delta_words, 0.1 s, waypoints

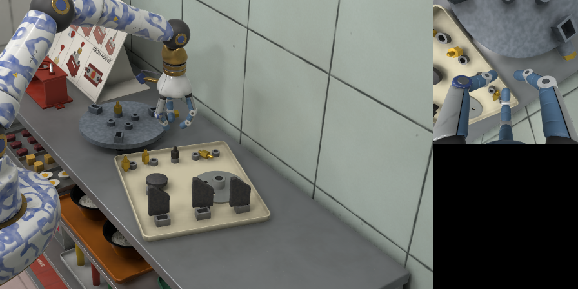R -77 962 1655, -1 100 0, 70 0 72, 34, tips 0 -25 146, 22 12 147, -21 13 146. Base. Camera 1040, 2 53 85, 100 -4 0

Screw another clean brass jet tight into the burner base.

R right 46 down 14 near 27 ccw 49 close 1t500502500i500500500m500500499 B500500500
